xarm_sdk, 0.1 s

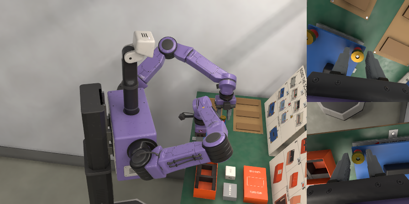R 359 -5 77, 0 0 -100, 28 96 0, 38. L 528 154 77, 0 0 -100, 99 -12 0, 38. Base. Camera -98 -1337 1325, 14 79 -59, 98 -18 0
right.set_servo_cartesian([359.5, -5.0, 76.7, 179.7, 0.1, 164.0])
right.set_gripper_position(345)
left.set_servo_cartesian([528.3, 153.5, 76.6, 179.7, 0.0, 83.0])
left.set_gripper_position(345)
base.move(0.0, 0.0, 0.0)

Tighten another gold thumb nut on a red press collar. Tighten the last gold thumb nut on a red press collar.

right.set_servo_cartesian([359.5, -4.8, 76.7, 179.8, 0.0, 163.9])
left.set_servo_cartesian([528.3, 153.2, 76.7, 179.8, 0.0, 82.8])
